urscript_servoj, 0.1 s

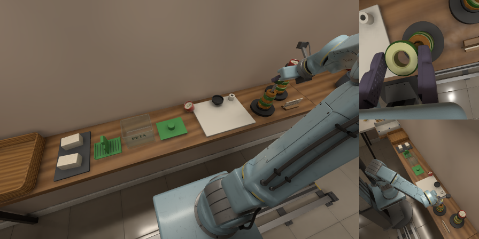R joints 92 20 38 104 12 47 98, 378 -413 189, 58 -5 -82, -9 -100 0, 39. Torso joints 471. Base. Camera 12 160 573, 60 -20 -78, -32 -95 0
servoj([1.6097, 0.3529, 0.6605, 1.8143, 0.2115, 0.8158, 1.7116])
rq_move(118)
set_torso([0.471])
set_base([0.000, 0.000, 0.0000])

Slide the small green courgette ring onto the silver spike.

servoj([1.5892, 0.3824, 0.6472, 1.8008, 0.2059, 0.7937, 1.7198])
rq_move(122)
